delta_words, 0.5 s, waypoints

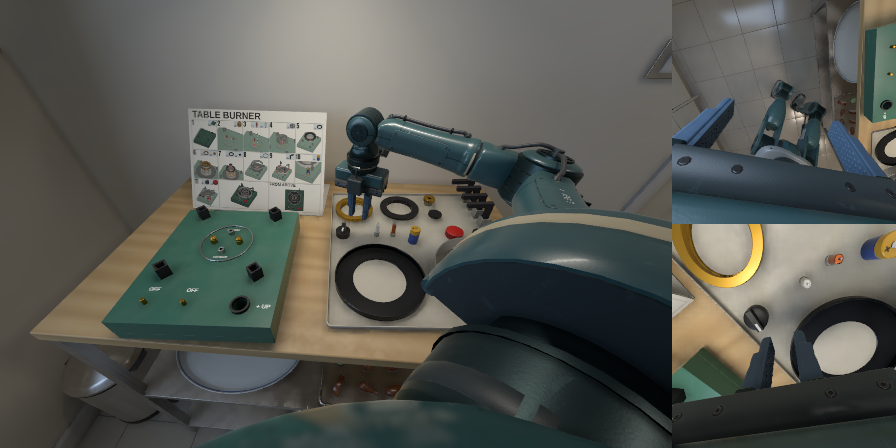R 56 378 497, -1 100 0, 90 1 -43, 24. L -373 124 -38, 0 100 0, 49 0 87, 110. Base. Head -41 40. Camera 1334, 0 64 77, 100 0 0

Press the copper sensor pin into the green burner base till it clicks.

R right 100 down 21 away 26 ccw 1 B500500500
